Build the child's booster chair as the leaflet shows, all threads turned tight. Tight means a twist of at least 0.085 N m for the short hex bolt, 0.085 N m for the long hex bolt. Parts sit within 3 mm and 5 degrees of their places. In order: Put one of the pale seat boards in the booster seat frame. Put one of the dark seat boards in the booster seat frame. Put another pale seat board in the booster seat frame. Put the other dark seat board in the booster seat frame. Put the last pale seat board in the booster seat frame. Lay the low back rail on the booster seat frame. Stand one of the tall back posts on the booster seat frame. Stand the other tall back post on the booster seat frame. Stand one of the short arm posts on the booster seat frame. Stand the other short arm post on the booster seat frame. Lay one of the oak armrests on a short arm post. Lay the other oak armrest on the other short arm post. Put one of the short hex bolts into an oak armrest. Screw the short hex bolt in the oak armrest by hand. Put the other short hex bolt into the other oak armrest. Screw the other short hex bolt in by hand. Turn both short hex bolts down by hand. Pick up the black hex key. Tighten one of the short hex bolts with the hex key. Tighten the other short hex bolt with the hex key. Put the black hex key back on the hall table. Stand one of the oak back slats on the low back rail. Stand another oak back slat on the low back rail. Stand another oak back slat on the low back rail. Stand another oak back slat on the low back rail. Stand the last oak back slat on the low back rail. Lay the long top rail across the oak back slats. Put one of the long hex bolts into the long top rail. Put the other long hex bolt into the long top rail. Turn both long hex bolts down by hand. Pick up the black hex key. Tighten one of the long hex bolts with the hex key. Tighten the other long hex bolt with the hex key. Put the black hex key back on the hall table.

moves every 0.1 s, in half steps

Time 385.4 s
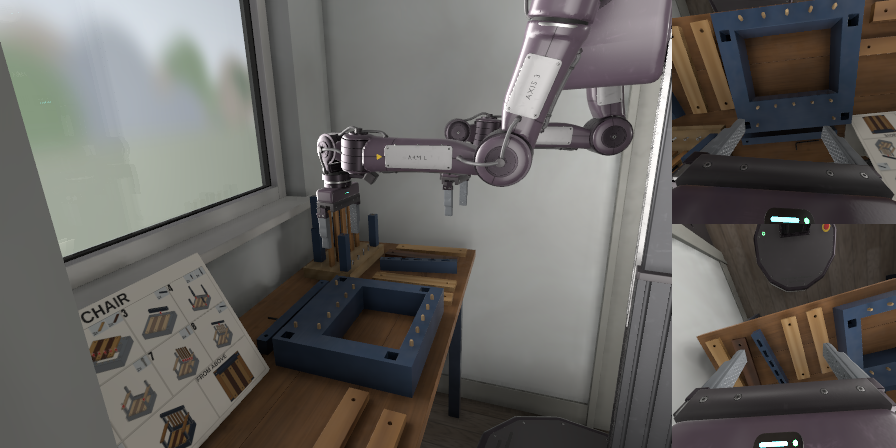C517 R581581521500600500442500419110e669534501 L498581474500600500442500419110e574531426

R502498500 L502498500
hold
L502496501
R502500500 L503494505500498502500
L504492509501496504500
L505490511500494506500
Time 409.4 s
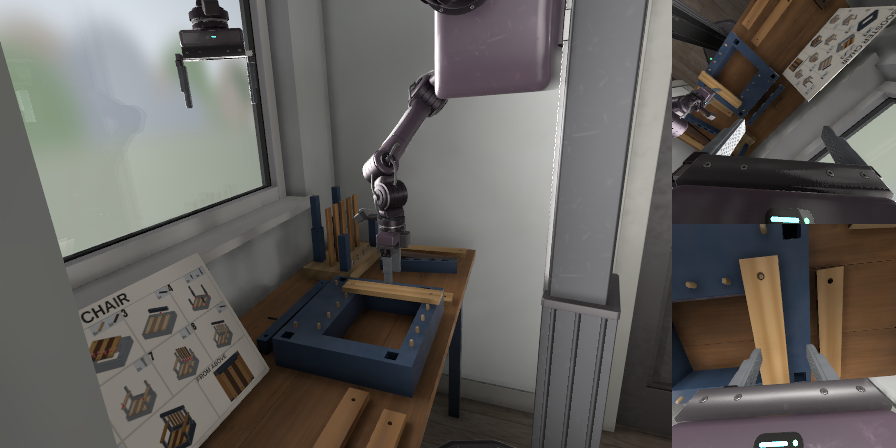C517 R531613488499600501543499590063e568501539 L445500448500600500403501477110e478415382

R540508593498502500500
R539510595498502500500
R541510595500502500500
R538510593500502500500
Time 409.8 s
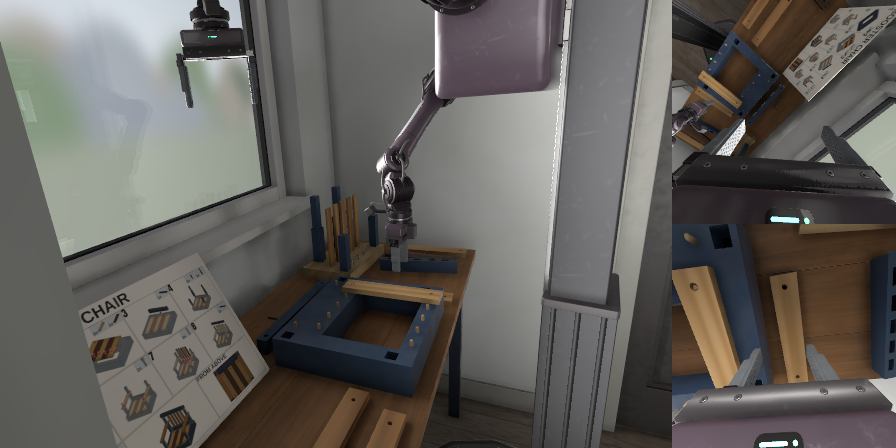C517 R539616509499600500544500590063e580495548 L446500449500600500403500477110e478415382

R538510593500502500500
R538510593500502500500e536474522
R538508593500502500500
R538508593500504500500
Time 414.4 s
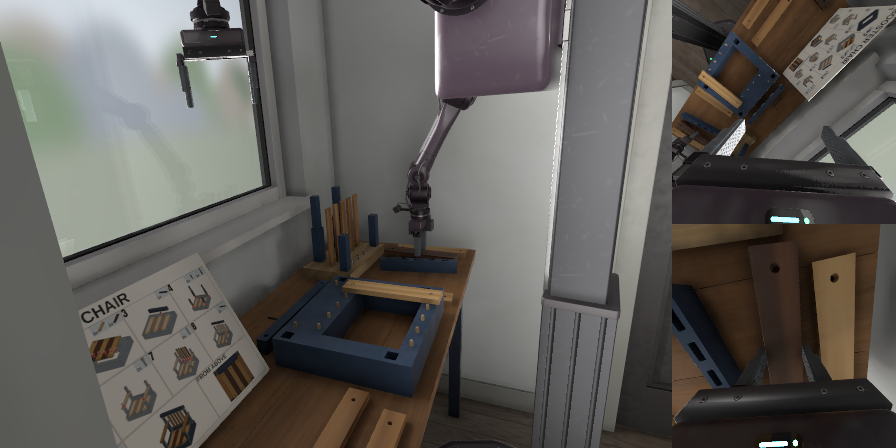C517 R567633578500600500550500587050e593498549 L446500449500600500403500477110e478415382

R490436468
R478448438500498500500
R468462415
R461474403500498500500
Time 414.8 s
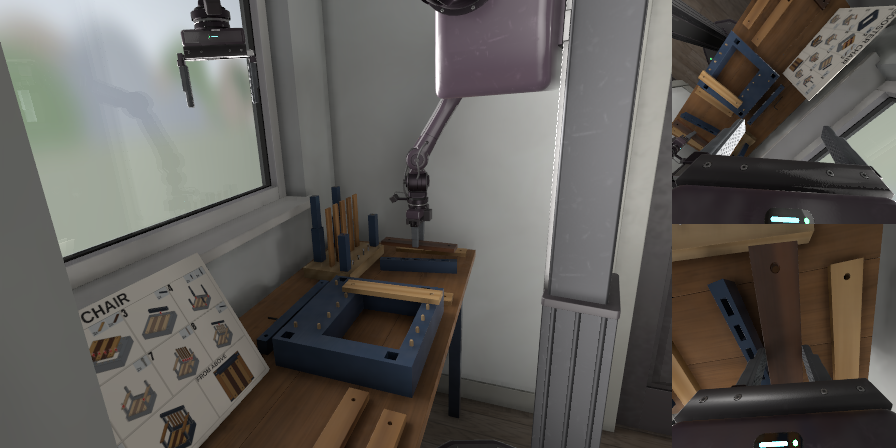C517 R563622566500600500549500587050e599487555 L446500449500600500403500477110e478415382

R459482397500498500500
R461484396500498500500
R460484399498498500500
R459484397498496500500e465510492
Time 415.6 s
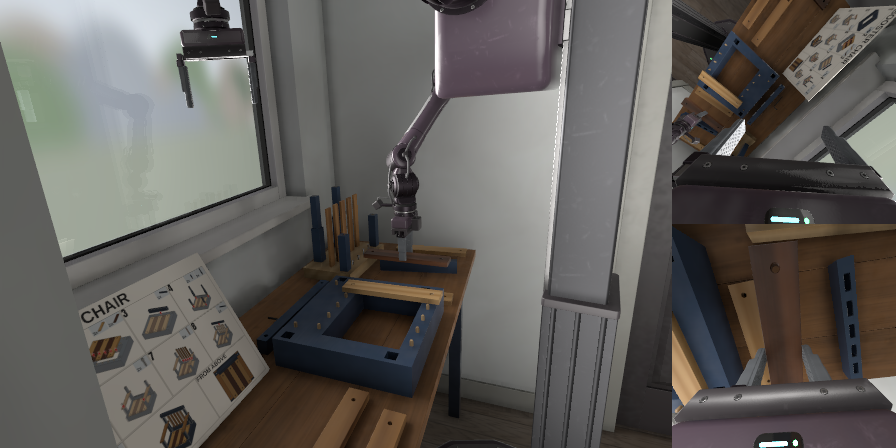C517 R544616522500600500546500589050e587491552 L446500449500600500403500477110e478415382

R462484398500496500500
R460484399
R462484398500498500500
R462484398500498500500
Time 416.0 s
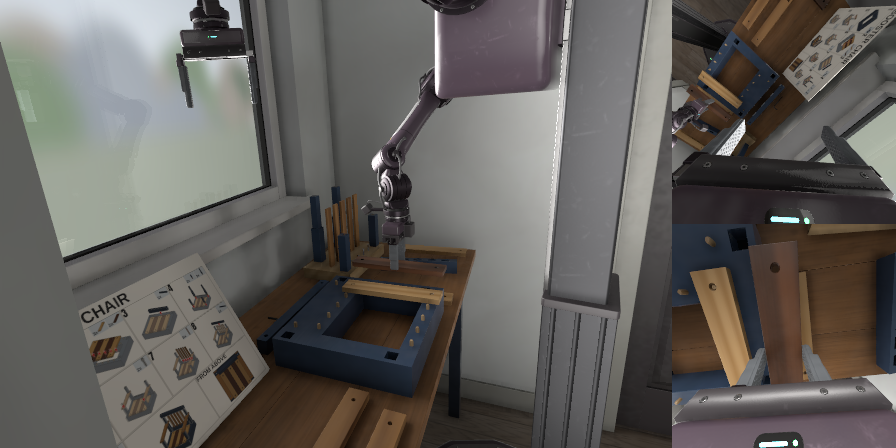C517 R536613502500600500545500589050e575497545 L445500449500600500403500477110e478415382

R462484400500498500500e435524448
R462484400500498500500
R463492404500496500500
R468502413
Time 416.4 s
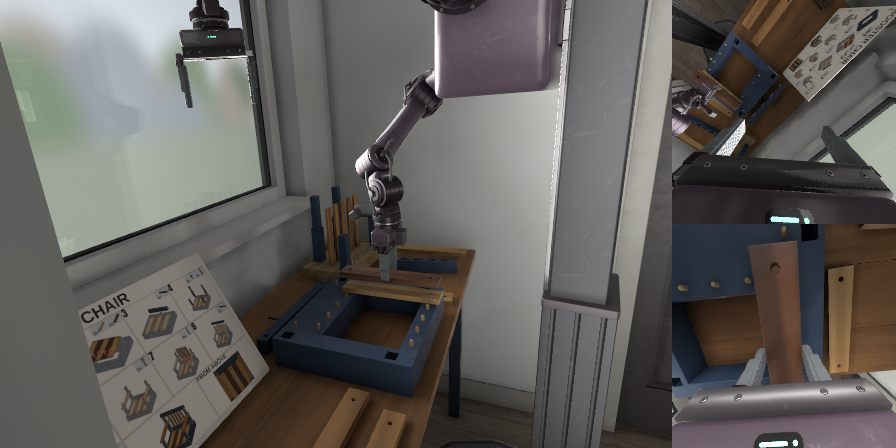C517 R527610480500600500543500590050e561503532 L445500449500600500403500477110e478415382

R476516438
R491534471
R500532494
R504514501
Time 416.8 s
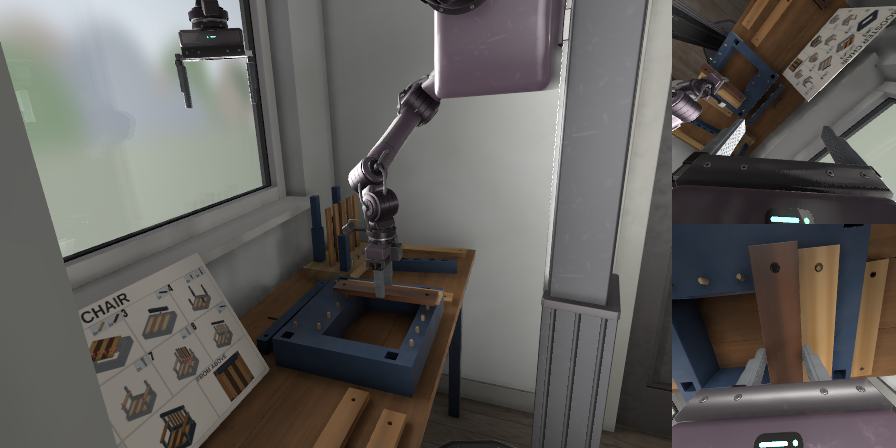C517 R522616469501600500542500591050e557507523 L445500448500600500403500477110e478415382

hold
hold
hold
hold
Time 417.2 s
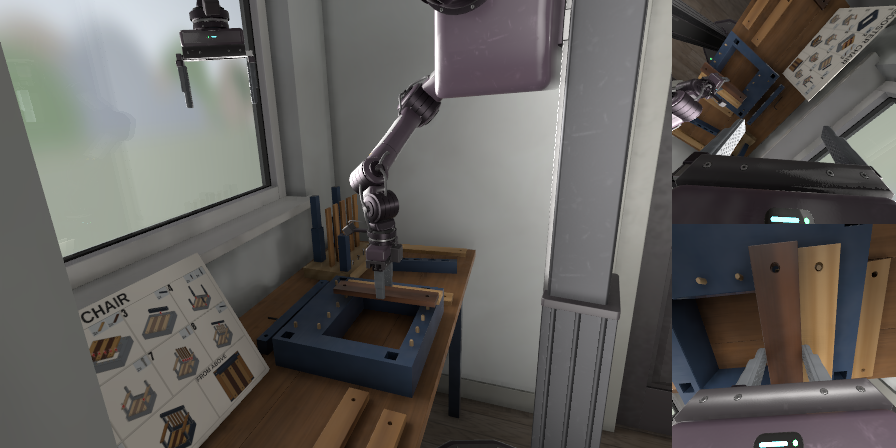C517 R522616469500600500542500591050e557508523 L445500449500600500403500477110e478415382

hold
hold
R505500503
hold
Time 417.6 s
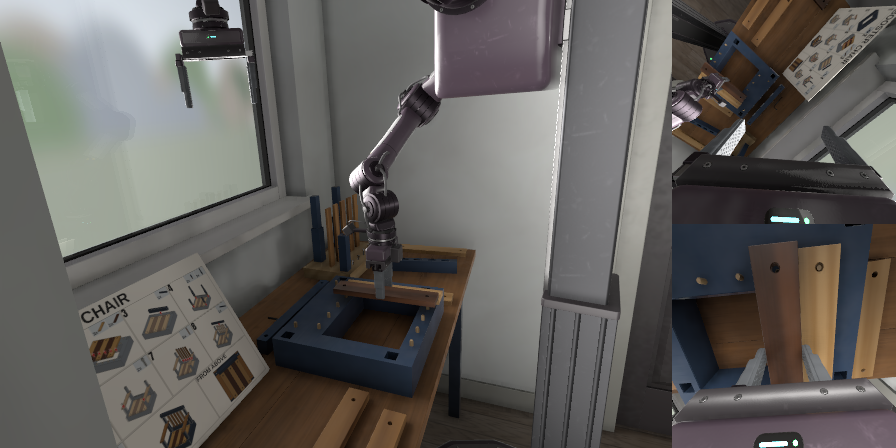C517 R522616469500600500542500591050e557508524 L445500448500600500403500477110e478415382

hold
R502498500
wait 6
R502500501
R502504501498500500500
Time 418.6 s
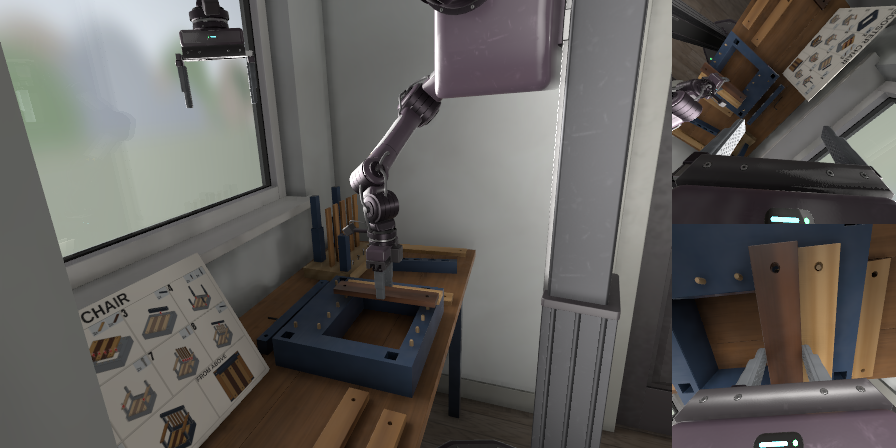C517 R522616469500600500542500591050e557508524 L445500448500600500403500477110e478415382

R502506501
R502506501
R502506500
R504508499
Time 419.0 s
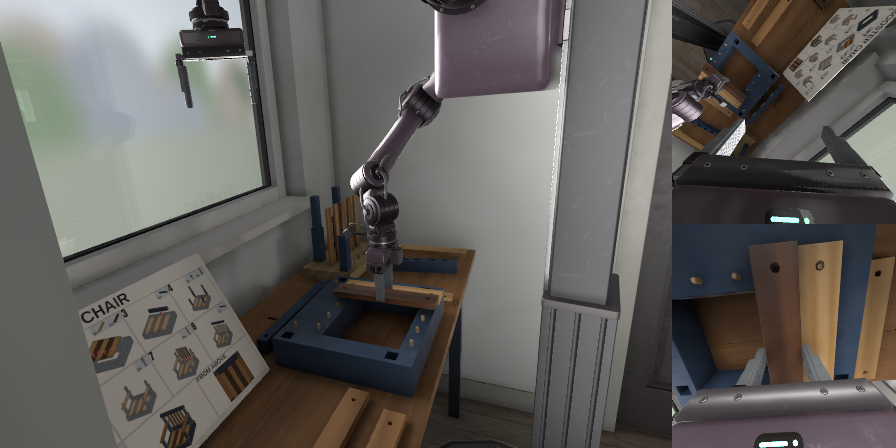C517 R522618469500600499542501591050e558508523 L445500449500600500403500477110e478415382

R504508501
R502506501
hold
hold
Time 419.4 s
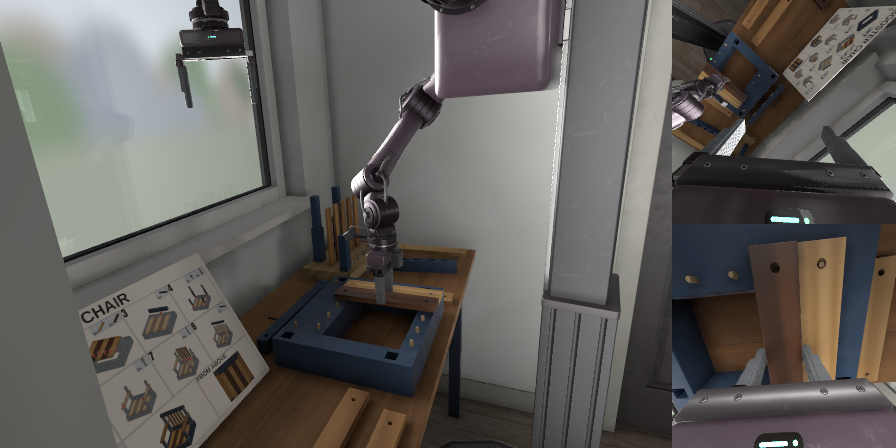C517 R522620470500600499542501591050e558509522 L445500448500600500403500477110e478415382

R502500500500500502513
hold
hold
hold
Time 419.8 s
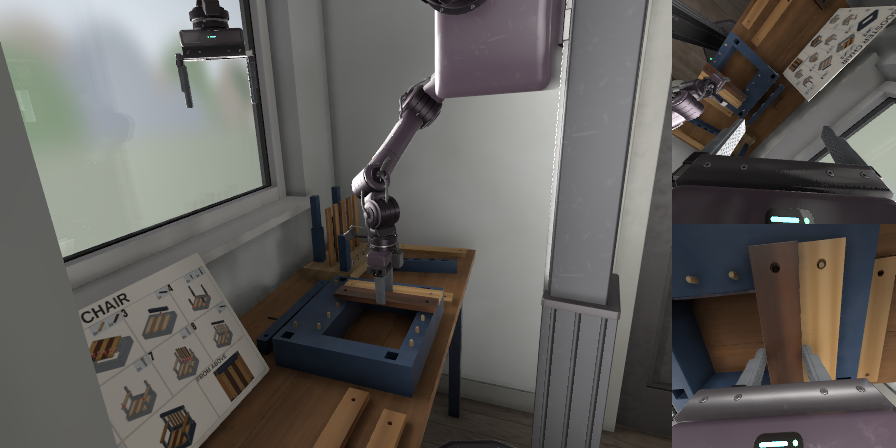C517 R522620469500600500542501591054e558509522 L445500448500600500403500477110e478415382

hold
hold
R502496501
R502482501
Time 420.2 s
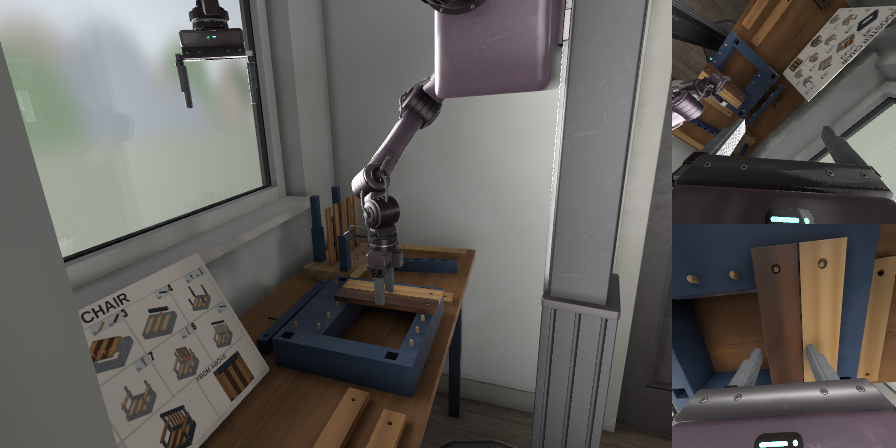C517 R522619469500600500542501591063e558509523 L445500448500600500403500477110e478415382

R503464505
R515462525500498500500
R527470551
R540484575500498500500
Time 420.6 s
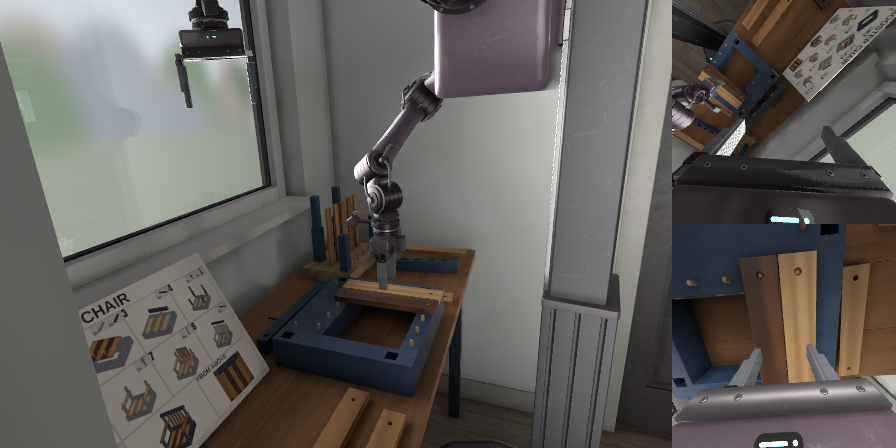C517 R526612477500600500541500591063e561505530 L445500448500600500403501477110e478415382

R546496585500496500500
R548504591500496500500
R548506591e548466552
R545516586500498500500
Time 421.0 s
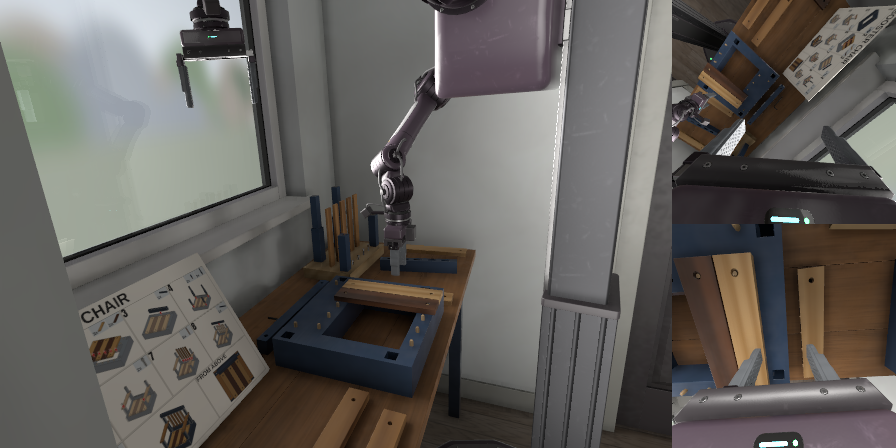C517 R535613495500600500539500592063e572498543 L446500449500600500403500477110e478415382

R541532578500496500500
R532554562
R522570540
R511564518
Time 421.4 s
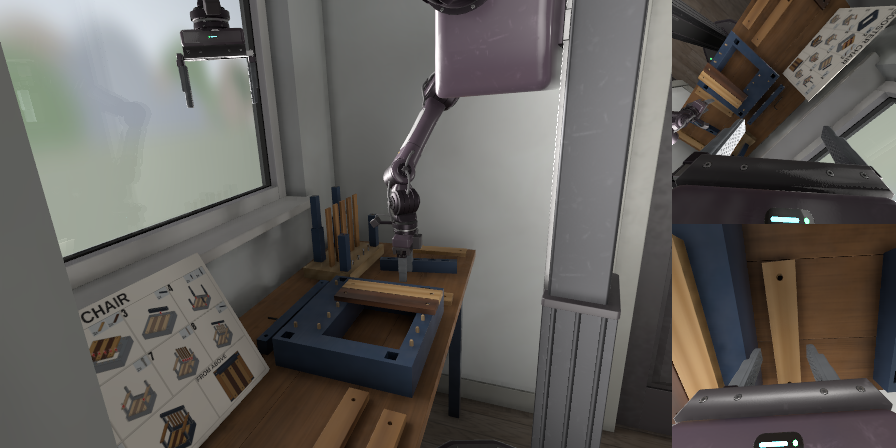C517 R543626509500600500538500593063e579499545 L446500449500600500403500477110e478415382

R503548503
R502524500
R501506498
hold
hold
